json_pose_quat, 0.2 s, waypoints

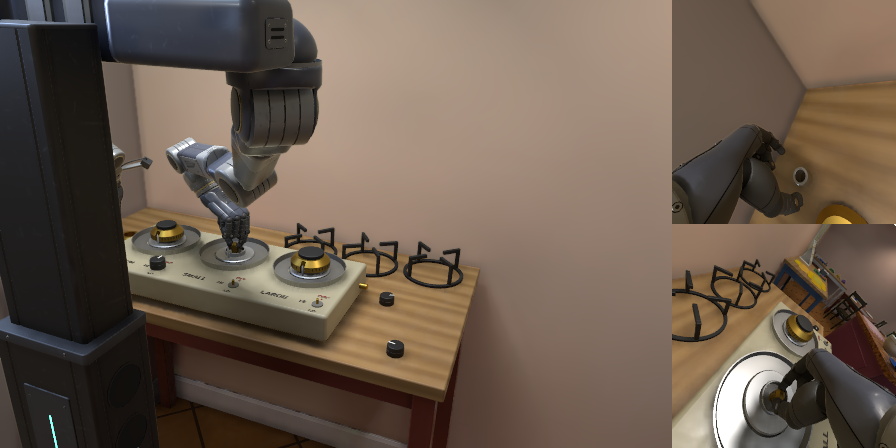R 444 92 111, 0 -1 -100, -1 -100 1, 4, tips 16 34 124, 16 60 125, 7 45 63, -10 42 56, -22 42 51. L 562 566 66, 0 0 -100, -64 -77 0, 39, tips 15 -9 124, 15 -84 126, 6 -44 74, -10 -40 66, -22 -40 59. Base. Camera -564 -544 637, 87 32 -37, 36 -93 3
{"right": {"position": [0.444, 0.092, 0.111], "rotation": [0.004, 1.000, -0.004, -0.001], "gripper": 0.004, "thumb": [0.016, 0.034, 0.124], "index": [0.016, 0.060, 0.125], "middle": [0.007, 0.045, 0.063], "ring": [-0.010, 0.042, 0.056], "little": [-0.022, 0.042, 0.051]}, "left": {"position": [0.562, 0.566, 0.066], "rotation": [0.002, -0.941, 0.340, 0.000], "gripper": 0.039, "thumb": [0.015, -0.009, 0.124], "index": [0.015, -0.084, 0.126], "middle": [0.006, -0.044, 0.074], "ring": [-0.010, -0.040, 0.066], "little": [-0.022, -0.040, 0.059]}, "base": [0.000, 0.000, 0.000]}

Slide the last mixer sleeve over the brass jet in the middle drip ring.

{"right": {"position": [0.444, 0.092, 0.114], "rotation": [0.000, 1.000, 0.009, -0.001], "gripper": 0.000, "thumb": [0.016, 0.035, 0.124], "index": [0.016, 0.059, 0.125], "ring": [-0.011, 0.042, 0.056], "little": [-0.021, 0.041, 0.051]}, "left": {"position": [0.561, 0.567, 0.067]}}
